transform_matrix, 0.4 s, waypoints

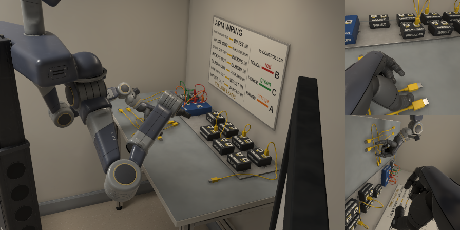R 460 -238 1053, 85 0 -53, 0 100 0, 23, tips 16 20 106, 16 74 107, 7 43 74, -10 40 66, -22 39 60. L 559 27 846, -16 -60 -79, -97 25 0, 26, tips 15 -18 124, 15 -75 126, 7 -43 74, -10 -40 66, -21 -39 60. Base. Camera -407 -1130 1637, 61 66 -43, 75 -66 3
right matrix: -0.530 -0.001 0.848 0.460 0.003 1.000 0.003 -0.238 -0.848 0.004 -0.530 1.053; gripper: 0.023; thumb: 0.016 0.020 0.106; index: 0.016 0.074 0.107; middle: 0.007 0.043 0.074; ring: -0.010 0.040 0.066; little: -0.022 0.039 0.060
left matrix: -0.196 -0.968 -0.157 0.559 -0.762 0.251 -0.597 0.027 0.617 0.003 -0.787 0.846; gripper: 0.026; thumb: 0.015 -0.018 0.124; index: 0.015 -0.075 0.126; middle: 0.007 -0.043 0.074; ring: -0.010 -0.040 0.066; little: -0.021 -0.039 0.060
base: 0.000 0.000 0.000

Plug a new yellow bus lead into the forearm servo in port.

right matrix: -0.529 -0.001 0.849 0.461 0.004 1.000 0.003 -0.238 -0.849 0.005 -0.529 1.053; gripper: 0.024; index: 0.016 0.074 0.108
left matrix: -0.199 -0.967 -0.160 0.557 -0.762 0.256 -0.594 0.014 0.616 0.004 -0.788 0.831; gripper: 0.016; thumb: 0.015 -0.026 0.124; index: 0.015 -0.068 0.126; ring: -0.010 -0.040 0.065
